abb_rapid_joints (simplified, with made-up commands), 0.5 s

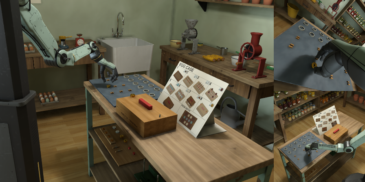R joints 17 31 63 -30 -72 55, 701 -280 68, -1 0 -100, 36 -93 0, 34, tips 19 29 148, 31 82 150, 8 82 149, -13 49 80. Torso joints 785. Base. Camera -1001 -586 674, 93 6 -37, 8 -100 4
MoveAbsJ [17.1,31.2,62.9,-29.9,-72.1,55.5], v10, fine, tool0;
g_MoveTo 33.7;
Set_thumb [19.1,29.5,148.2];
Set_index [31.1,82.2,149.6];
Set_middle [8.3,82.4,149.5];
Set_ring [-13.3,48.8,79.5];
Set_torso [785.0];
Set_base [0.0,0.0,0.0];

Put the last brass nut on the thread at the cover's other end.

MoveAbsJ [17.2,31.0,61.2,-30.2,-70.1,56.6], v30, fine, tool0;
g_MoveTo 32.8;
Set_thumb [19.1,30.5,148.2];
Set_index [31.3,82.5,149.6];
Set_middle [7.6,81.8,149.5];
Set_ring [-13.3,48.7,79.6];
